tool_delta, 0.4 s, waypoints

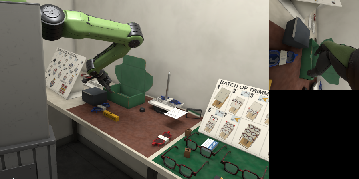R -119 453 1242, 58 80 16, -22 -4 97, 43, tips 15 7 124, 15 86 125, 6 44 74, -10 40 66. Base. Camera 578, 2 34 94, 100 -7 0

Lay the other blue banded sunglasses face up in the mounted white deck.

R507490492500499494502t500498500i500503500m500499499r500500500
